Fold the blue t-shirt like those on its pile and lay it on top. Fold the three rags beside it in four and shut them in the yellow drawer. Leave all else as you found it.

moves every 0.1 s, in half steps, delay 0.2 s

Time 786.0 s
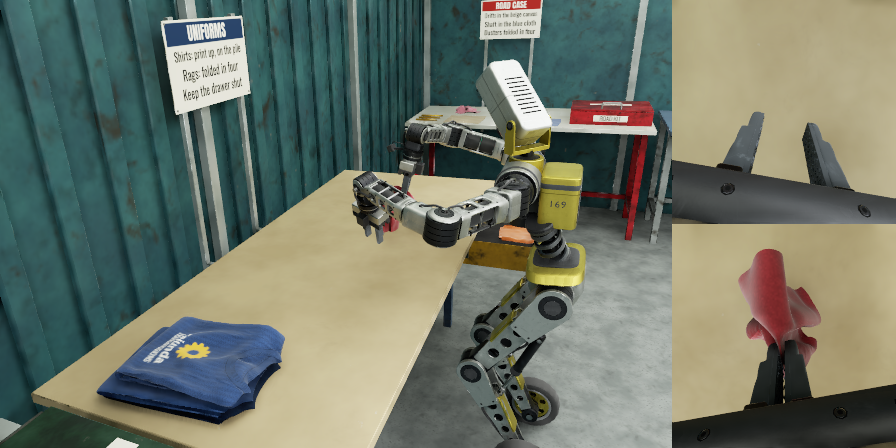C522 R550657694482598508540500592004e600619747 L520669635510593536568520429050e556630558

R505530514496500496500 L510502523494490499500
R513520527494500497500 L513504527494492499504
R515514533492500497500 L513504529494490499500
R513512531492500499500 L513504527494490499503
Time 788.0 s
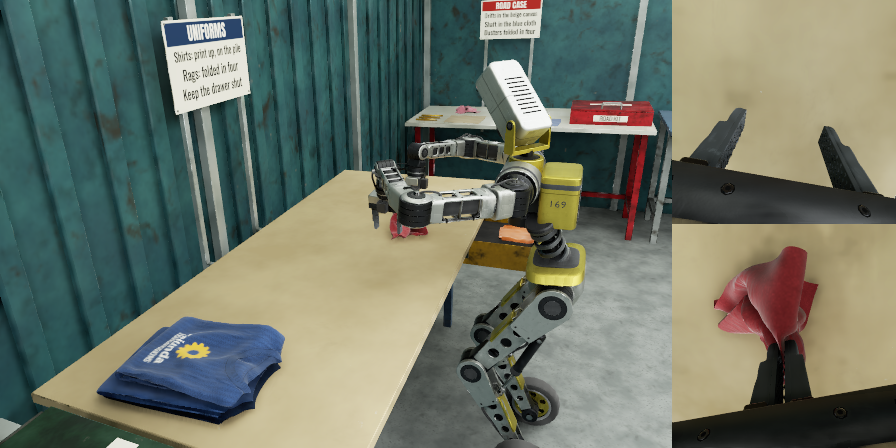C522 R562682720492599488540514591004e624637771 L533674663503599515587505450078e543627584

R510526523496500498500 L513506527494494501500
R510526521498500498500 L513506525494494501500
R510530521 L515506527494494501500
R508532521 L515506531494494499503
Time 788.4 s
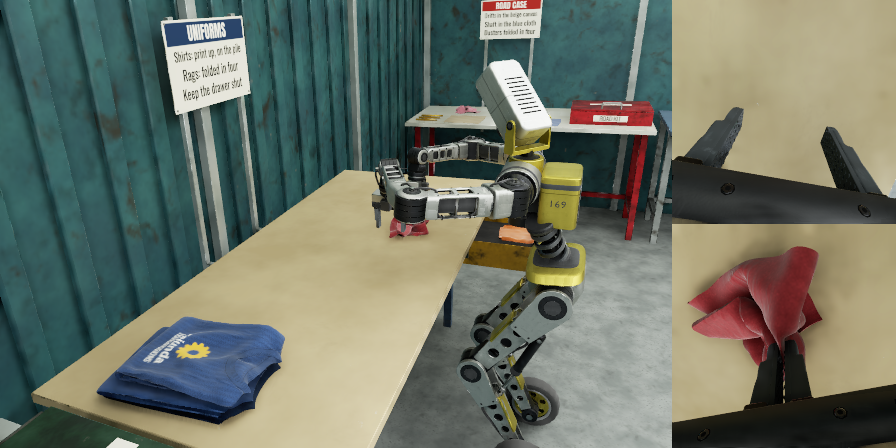C522 R564688726493599485540517590004e629640773 L536676668502599511589503454078e541627592

R508532521 L515506531494494499500
R508530521 L515506529494494501500
R505518514 L510504517496496500500
R502508504 L503502506498498500500
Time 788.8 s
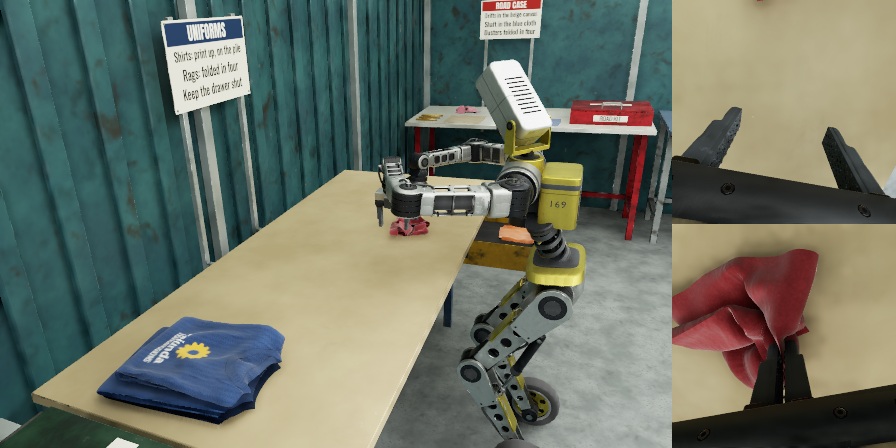C522 R566694730493599485540517590004e633642774 L540677675502600506591500458081e540626600

L500500500
hold
hold
hold
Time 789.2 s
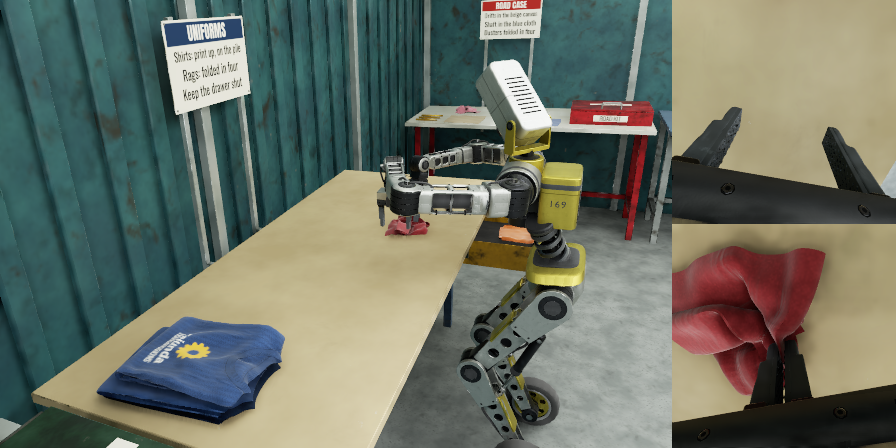C522 R566696731493599485540517590004e633643774 L540677676502600505591500460081e540626602

hold
hold
L498500500
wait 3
R500500502498500500530 L499500506500492500495
R502494504498498500532 L497502514500484500492
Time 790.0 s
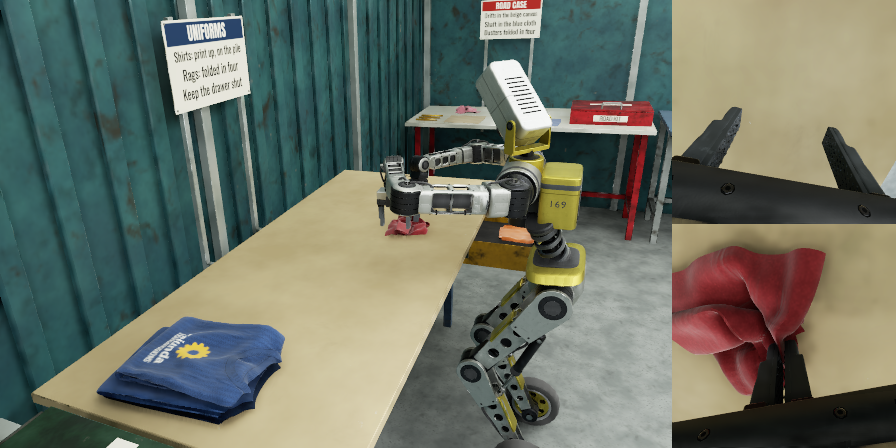C522 R566696731493599485540517590004e633643774 L540677676502600505591500460081e540626601

R505482508498496500500 L494502519500480500500
R505470510500494500500 L492504519498480498496
R507464509500494500500 L492504519498478498500e500496524
R509464509500492502504 L492504521498478500497e502492520
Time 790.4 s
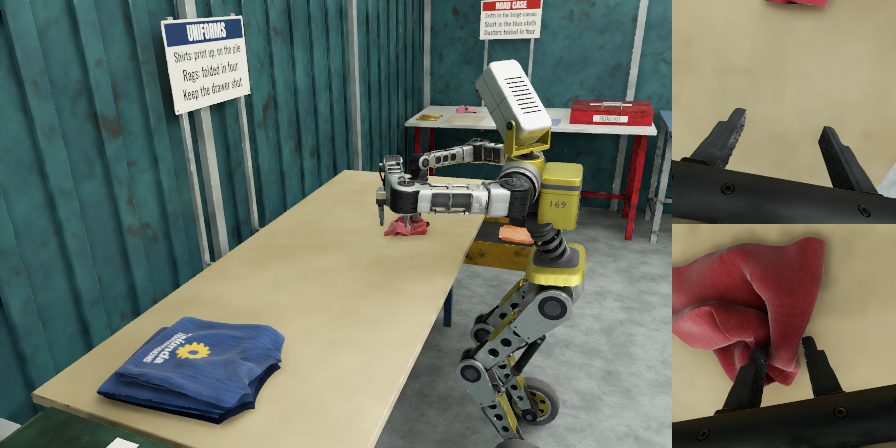C522 R567692732493598484538518591036e635641775 L539678680502600504596499472069e540626605

R509464511502492502500e511476507 L492502521498478500500
R509466511502492502503 L494504521498478500496
R510472517500484504500 L495506529500476500500
R515482527501476506504 L496510537500472498497
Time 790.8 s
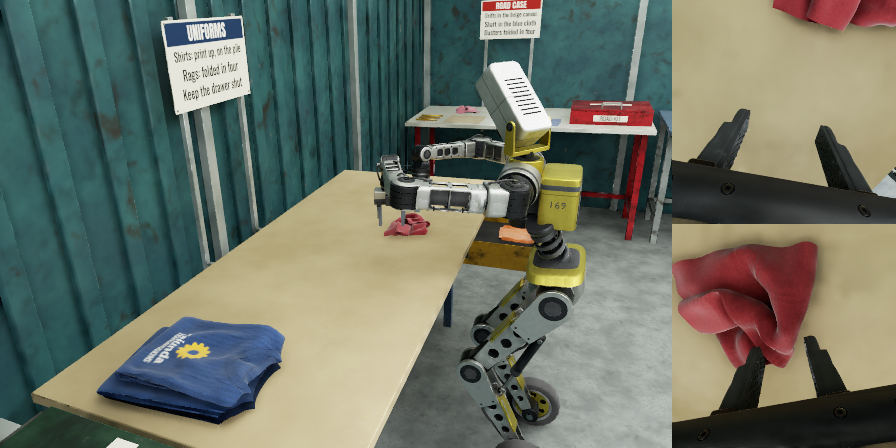C522 R569684735493598484532517593043e637637776 L537678684502600503599499489062e540625610

R515486533503474506500 L496508543500470498500
R515486533503474506503 L498508542500470498496
R515484531503474508500 L498508540500468496500
R515484531503474508503 L498508540500468496496
